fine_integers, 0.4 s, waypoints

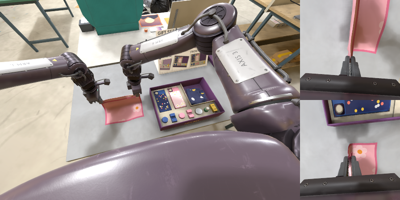R 506 -32 108, -1 0 -100, -100 1 1, 8. L 509 189 107, -1 0 -100, -100 0 1, 3. Base. Head -14 60. Camera 122 -15 692, 48 -12 -87, -24 -97 0
50620,-3170,10787,22068,-22288,-90,801,50940,18904,10701,22155,-22179,-61,254,0,0,0,-2460,10479

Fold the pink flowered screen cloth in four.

51411,-3150,10062,22073,-22301,-71,0,51721,18869,9934,22176,-22187,-45,0,1,-7,1,-2469,10476
